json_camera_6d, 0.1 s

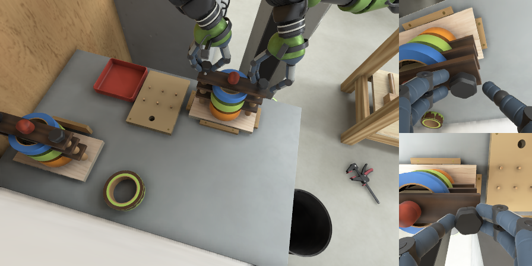R 23 -192 639, -8 42 90, -98 -18 0, 24, tips 0 -20 145, 12 21 146, -12 23 146. L 187 -144 638, -24 58 77, 79 59 -19, 42, tips 0 30 145, 12 -29 147, -12 -29 147. Base. Camera 1521, 6 -42 -91
{"right": {"position": [0.023, -0.192, 0.639], "rotation": [-0.168, 0.887, -0.429, -0.983, -0.185, 0.003], "gripper": 0.024, "thumb": [0.000, -0.020, 0.145], "index": [0.012, 0.021, 0.146], "middle": [-0.012, 0.023, 0.146]}, "left": {"position": [0.187, -0.144, 0.638], "rotation": [0.566, -0.563, 0.602, 0.787, 0.586, -0.192], "gripper": 0.042, "thumb": [0.000, 0.030, 0.145], "index": [0.012, -0.029, 0.147], "middle": [-0.012, -0.029, 0.147]}, "base": [0.000, 0.000, 0.000]}

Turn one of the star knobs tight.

{"right": {"position": [0.023, -0.189, 0.644], "rotation": [-0.168, 0.887, -0.430, -0.983, -0.184, 0.005], "gripper": 0.009, "thumb": [0.000, -0.006, 0.140], "index": [0.012, 0.011, 0.143], "middle": [-0.012, 0.010, 0.142]}, "left": {"position": [0.186, -0.144, 0.638], "rotation": [0.567, -0.563, 0.602, 0.787, 0.586, -0.193], "gripper": 0.042, "thumb": [0.000, 0.031, 0.145], "index": [0.012, -0.029, 0.147], "middle": [-0.012, -0.029, 0.147]}, "base": [0.000, 0.000, 0.000]}
